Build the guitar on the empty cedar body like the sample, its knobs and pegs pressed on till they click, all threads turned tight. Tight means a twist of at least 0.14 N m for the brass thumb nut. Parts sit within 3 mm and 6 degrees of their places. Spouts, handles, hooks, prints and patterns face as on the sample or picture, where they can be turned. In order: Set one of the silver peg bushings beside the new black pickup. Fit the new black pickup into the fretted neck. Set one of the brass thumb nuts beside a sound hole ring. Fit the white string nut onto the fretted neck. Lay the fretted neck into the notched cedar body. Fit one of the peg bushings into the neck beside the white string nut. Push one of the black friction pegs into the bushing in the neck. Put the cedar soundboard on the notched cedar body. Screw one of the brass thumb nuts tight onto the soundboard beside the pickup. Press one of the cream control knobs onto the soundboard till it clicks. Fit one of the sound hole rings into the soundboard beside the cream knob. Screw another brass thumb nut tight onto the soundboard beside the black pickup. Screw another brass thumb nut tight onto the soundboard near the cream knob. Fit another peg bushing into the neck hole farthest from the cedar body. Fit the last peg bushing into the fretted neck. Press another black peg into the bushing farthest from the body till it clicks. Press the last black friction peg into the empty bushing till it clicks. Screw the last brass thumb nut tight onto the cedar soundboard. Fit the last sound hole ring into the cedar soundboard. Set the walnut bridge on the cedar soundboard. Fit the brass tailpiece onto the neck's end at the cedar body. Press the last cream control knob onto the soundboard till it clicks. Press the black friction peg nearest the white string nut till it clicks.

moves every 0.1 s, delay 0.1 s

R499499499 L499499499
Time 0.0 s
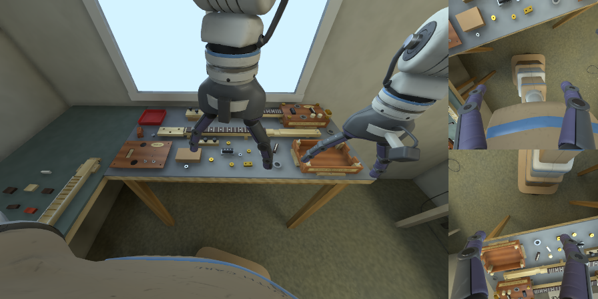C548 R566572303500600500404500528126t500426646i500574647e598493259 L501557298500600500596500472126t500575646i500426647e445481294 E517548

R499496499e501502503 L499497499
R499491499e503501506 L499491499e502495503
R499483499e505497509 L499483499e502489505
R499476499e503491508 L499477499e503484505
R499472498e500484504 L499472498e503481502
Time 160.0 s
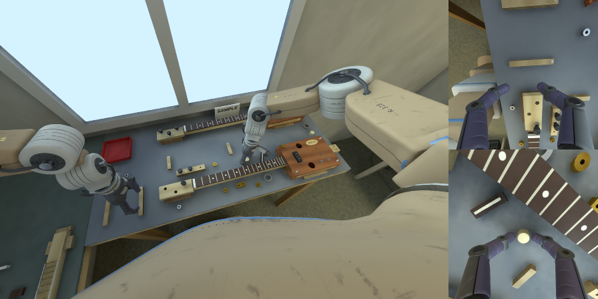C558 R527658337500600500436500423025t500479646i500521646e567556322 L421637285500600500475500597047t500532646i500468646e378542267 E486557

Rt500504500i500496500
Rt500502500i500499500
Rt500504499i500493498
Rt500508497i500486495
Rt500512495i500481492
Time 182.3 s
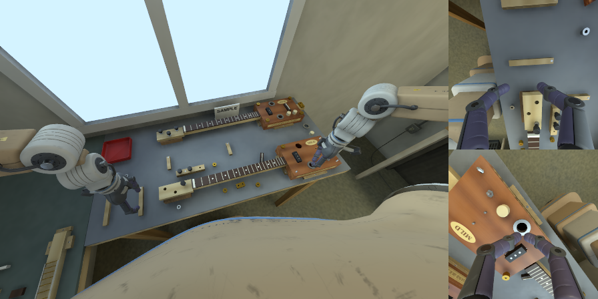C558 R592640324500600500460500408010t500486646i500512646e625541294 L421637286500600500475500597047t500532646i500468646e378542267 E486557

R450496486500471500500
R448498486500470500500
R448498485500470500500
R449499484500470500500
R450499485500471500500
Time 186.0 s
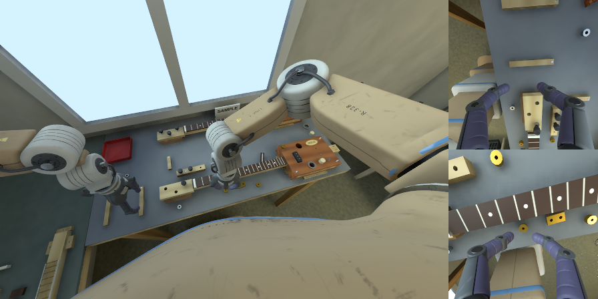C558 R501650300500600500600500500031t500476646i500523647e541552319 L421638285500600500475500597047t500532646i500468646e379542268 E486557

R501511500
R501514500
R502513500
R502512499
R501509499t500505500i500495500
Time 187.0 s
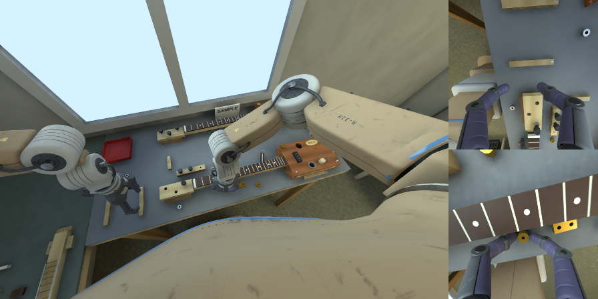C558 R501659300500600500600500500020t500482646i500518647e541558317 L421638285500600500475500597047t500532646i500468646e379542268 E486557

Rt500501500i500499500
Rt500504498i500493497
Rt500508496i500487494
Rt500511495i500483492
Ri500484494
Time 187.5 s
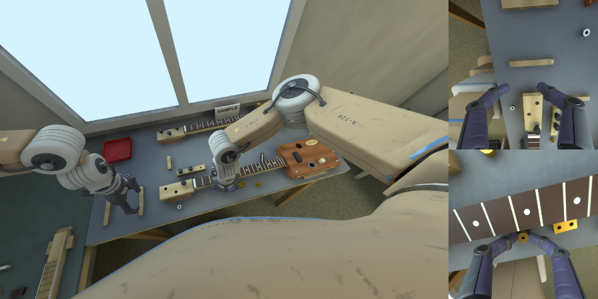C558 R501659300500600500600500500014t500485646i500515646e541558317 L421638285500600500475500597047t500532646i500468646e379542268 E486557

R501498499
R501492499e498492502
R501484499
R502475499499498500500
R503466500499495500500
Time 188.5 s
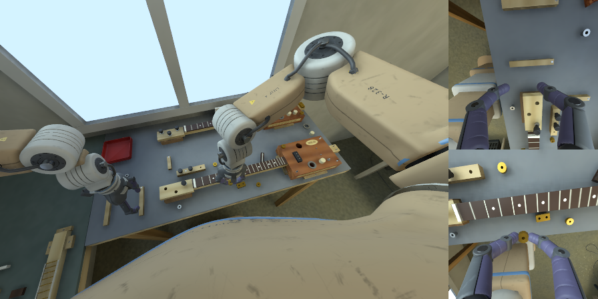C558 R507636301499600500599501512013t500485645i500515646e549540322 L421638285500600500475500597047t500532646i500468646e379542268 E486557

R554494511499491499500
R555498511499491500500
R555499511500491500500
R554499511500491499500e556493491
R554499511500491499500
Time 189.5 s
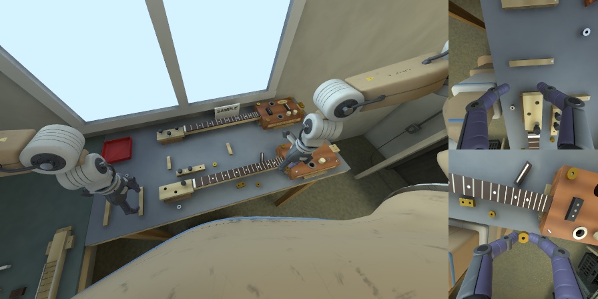C558 R562632314499600500590501543013t500485645i500515646e608534312 L421638285500600500475500597047t500532646i500468646e378542267 E486557

R530504506501495499500
R521506504501496499500
R513508502500497500500
R506507500500498500500
R502504499
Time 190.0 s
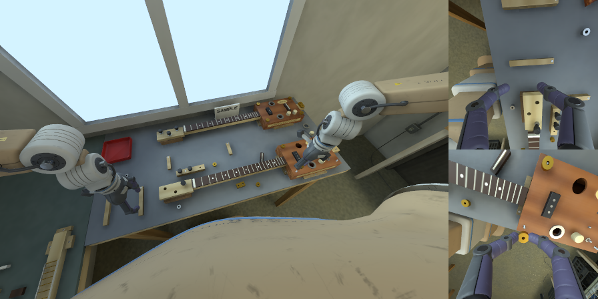C558 R576636317500600499586501551013t500485645i500515646e619537302 L421637286500600500475500597047t500532646i500468646e378542268 E486557

hold
R499499499
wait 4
R499498499
R498498498
hold
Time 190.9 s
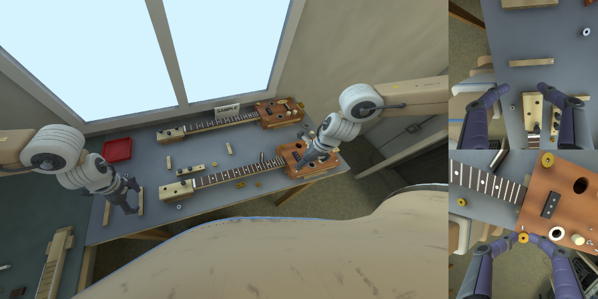C558 R577637318500600500585500552013t500485645i500515646e619538302 L421638286500600500475500597047t500532646i500468646e378542268 E486557

hold
hold
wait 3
R500503499500489500500
R500508499500479500500
R500510499500478500500
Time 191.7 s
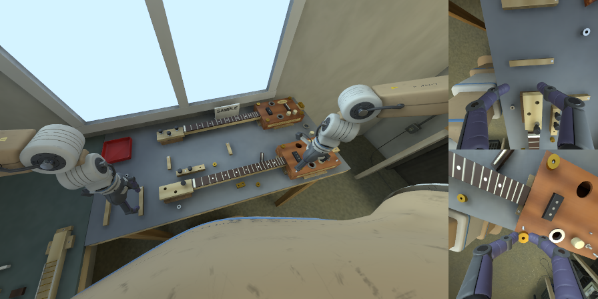C558 R577639317500600500577500564013t500485645i500515646e618539303 L421638286500600500475500597047t500532646i500468646e378542268 E486557

R500510498500482500500
R499509498500489500500
R500508499
R500506499
R500505499
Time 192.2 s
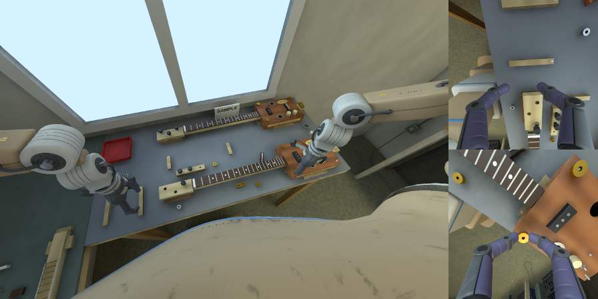C558 R577644317500600499564501577013t500485645i500515646e617541304 L421638286500600500475500597047t500532646i500468646e378542267 E486557

R499503499
R499501499
R499500499
hold
hold
R500499499500512500500t500511496i500482492
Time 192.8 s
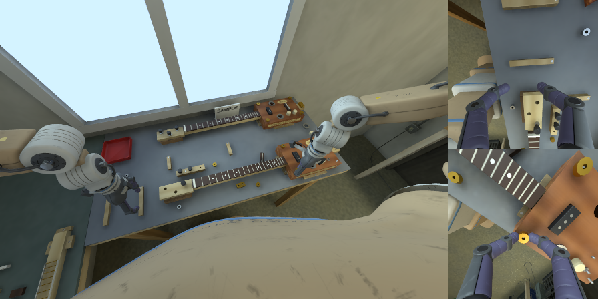C558 R577646317500600499564500577013t500485645i500515646e617542305 L421638286500600500475500597047t500532646i500468646e378542268 E486557

R500499499500527500500t500512496i500481492e499500501
R500499499501542500500t500512495
R499499499501553500500
R499499498500559500500
R499499499500561500500e500500501
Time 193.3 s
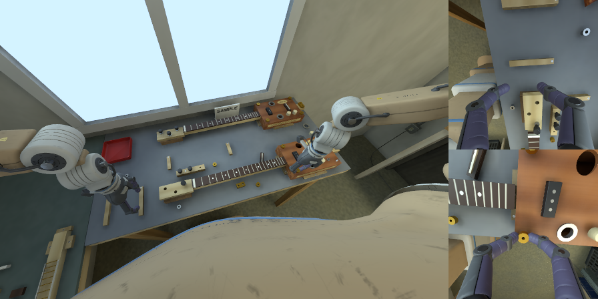C558 R577646317500600500598500520013t500485645i500515646e617543304 L421638286500600500475500597047t500532646i500468646e378542268 E486557

R500499499500560500500
R499499499500559500500
R499499499500559500500
R500499499500559500500
R499499499500560500500
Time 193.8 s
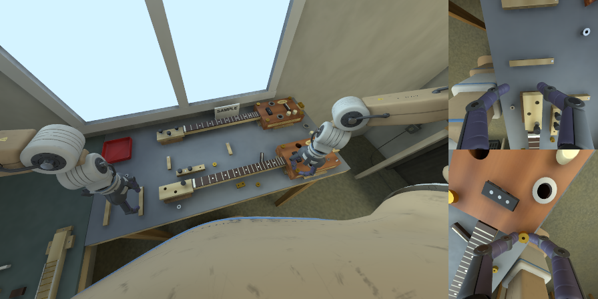C558 R577646317499600500561500421013t500485645i500515646e618544303 L421638286500600500475500597047t500532646i500468646e378542268 E486557

R499499499500560500500e499501501
R499499499500560500500
R499499499500561499500
R499499499500561499500
R499499499500560500500
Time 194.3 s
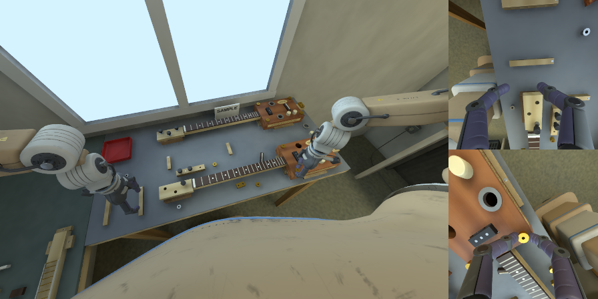C558 R577646317500600500447500415013t500485645i500515646e618546302 L421638286500600500475500597047t500532646i500468646e378542268 E486557

R499499499500561500500e501501500
R499499499500561500500
R499499499500560500500
R499499499500559500500
R499499499500561500500e499501501
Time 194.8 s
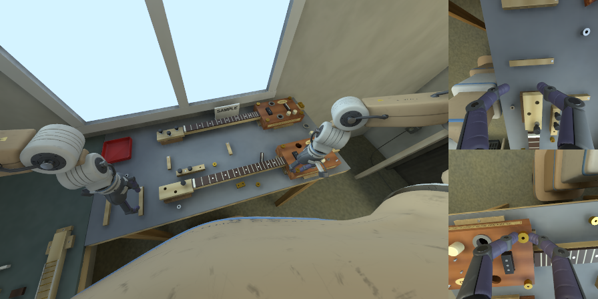C558 R577646317500600500400500499013t500485646i500514646e619547302 L421638286500600500475500597047t500532646i500468646e378542268 E486557

R500499499500560500500
R499499499500561500500
R500499499500560500500
R500499499501561500500e499502500
R499499499501558500500
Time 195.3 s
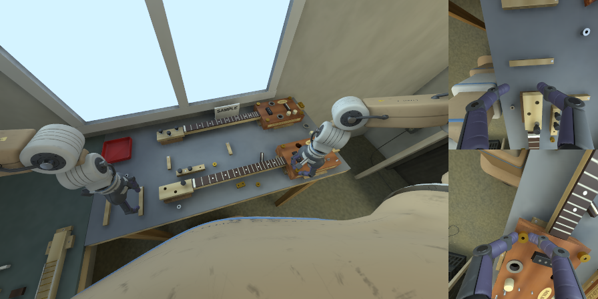C558 R577646317500600500454500589013t500485646i500514646e619548301 L421637286500600500475500597047t500532646i500468646e378542268 E486557

R499499499500547500500
R500499499500536500500t500509496i500486494
R500499499500518500500t500503499i500495498
R499499498500502500500t500499500i500501500
R499499498500488500500t500497500i500503500
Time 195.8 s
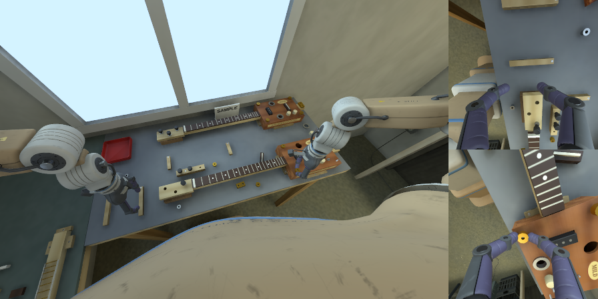C558 R577646317500600500515500599014t500484646i500515646e620549300 L421637286500600500475500597047t500532646i500468646e378542268 E486557

R500499499500476500500t500496500i500504500
R500499499500461500500e496497504
R500499499500447500500t500499500
R499499499500441500500t500499500i500502500
R499499498500441500500
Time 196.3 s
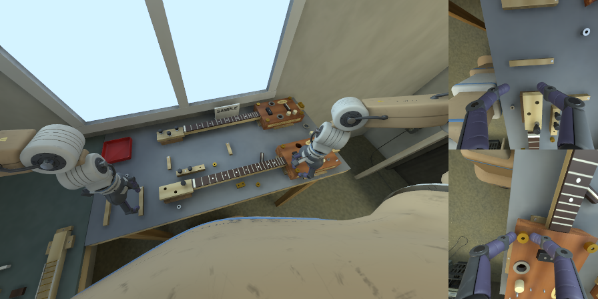C558 R577647317500600500451500587022t500480646i500519646e619548301 L421638286500600500475500597047t500532646i500468646e378542267 E486557

R500499498500440500500
R500498499500440500500e498497503
R500498499500440500500
R499499499500439500500
R500499498500440500500e498496503
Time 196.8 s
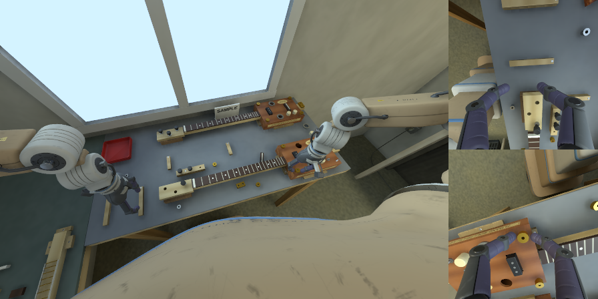C558 R577646317500600500400500496024t500479646i500520646e619547302 L421637286500600500475500597047t500532646i500468646e378542268 E486557

R500498499500440500500
R499498499500441500500
R499499499500441500500
R500499499501441500500
R500499499501440500500e498496503
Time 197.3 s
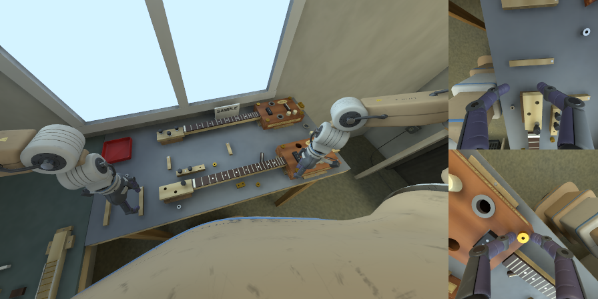C558 R577647317500600500458500409024t500479646i500520646e618546302 L421638286500600500475500597047t500532646i500468646e378542267 E486557

R500498498500440500500
R499498499500439500500
R499498499500440500500
R500499499500439500500e497495504
R500499498500439500500
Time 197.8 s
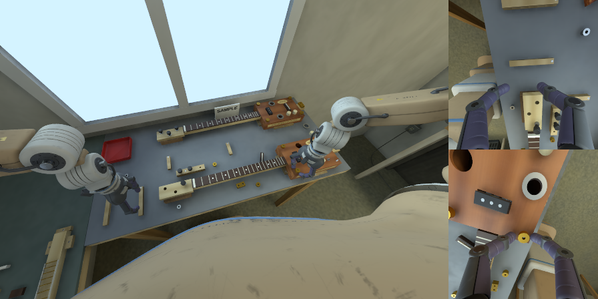C558 R577646317500600500563500422024t500479646i500520646e618545303 L421637286500600500475500597047t500532646i500468646e378542267 E486557

R500498499500440500500
R499498499500439500500
R500499499500439500500
R500499499500440500500
R500498499500441500500t500504500i500495500
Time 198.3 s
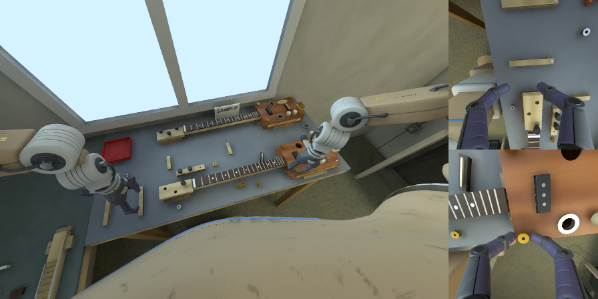C558 R577646317500600500598500521024t500479646i500520646e617543304 L421637286500600500475500597047t500532646i500468646e378542267 E486557

R499498499500453500500
R499499499500465501500t500504500
R499499499500482501500t500504500i500495500
R500498498500494500500t500502500i500501500
Rt500504498i500493497
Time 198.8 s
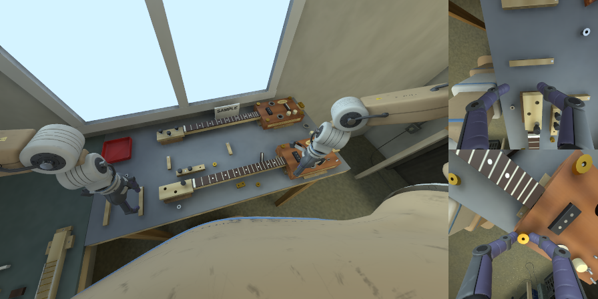C558 R577646317500600500565500576016t500484646i500516647e617543304 L421637286500600500475500597047t500532646i500468646e378542267 E486557

Rt500508497i500485494
Rt500512495i500480491
Ri500481492
R499498499501502500500t500512495i500481492
R499498499501512500500
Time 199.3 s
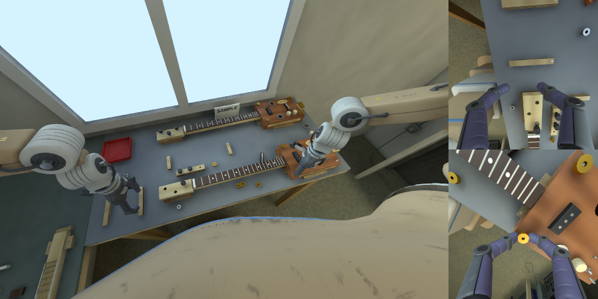C558 R577646317500600500566500575013t500485645i500515646e617543304 L421637285500600500475500597047t500532646i500468646e378542267 E486557

R499498499500525500500
R499498499500541500500
R499498499500554500500
R499498499500559500500
R499498499500560500500
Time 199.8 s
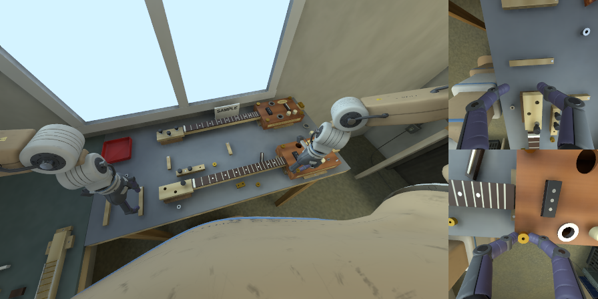C558 R577646317500600500598500519013t500485645i500515646e617544303 L421637286500600500475500597047t500532646i500468646e378542267 E486557

R499498499500561500500
R499498499500561500500e499500501
R499498499500560499500
R499498499500560499500
R499498499500560500500
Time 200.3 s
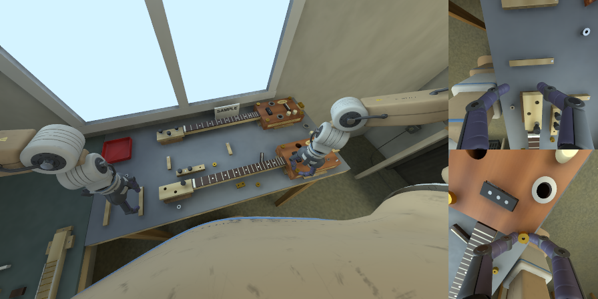C558 R577647317500600499560499420013t500485645i500515646e618545303 L421638286500600500475500597047t500532646i500468646e378542267 E486557

R499498498501560500500
R499498498500559500500
R499499499500560500500e499501501
R499498499500560500500
R499498499500561500500
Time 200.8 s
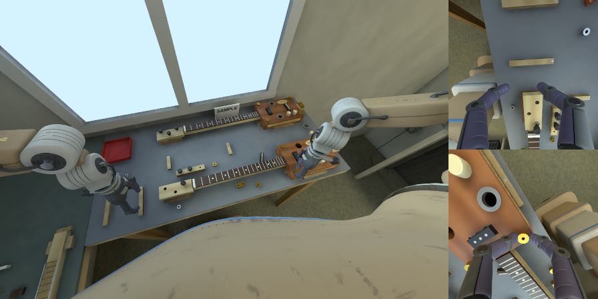C558 R577647317500600500457500410013t500485645i500515646e619547302 L421638286500600500475500597047t500532646i500468646e378542267 E486557

R499499499500561500500
R499498499500561500500
R499498499500560500500e498500502
R499498499500559500500
R499498499500560500500
